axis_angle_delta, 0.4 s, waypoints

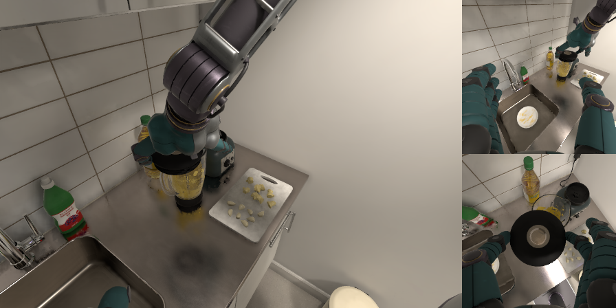R 760 -141 320, 50 -31 -81, -49 -87 3, 134, tips 0 -85 232, 37 124 233, 0 78 235, -37 142 224. L 588 296 439, 73 -64 -25, -67 -74 -6, 202, tips 0 120 232, 37 -117 234, 0 -117 234, -37 -117 234. Camera 359 227 740, 41 -66 -63, -83 -56 5

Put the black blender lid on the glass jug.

right position: 3.4 -7.1 -1.2; rotation: 0.51 0.86 0.00 7.2; gripper: 11.9; thumb: 0.0 2.1 0.0; index: 0.0 0.0 0.0; middle: 0.0 -3.0 -0.2; ring: 0.0 0.1 0.0
left position: 0.0 0.0 0.0; rotation: 0.74 -0.60 0.30 0.1
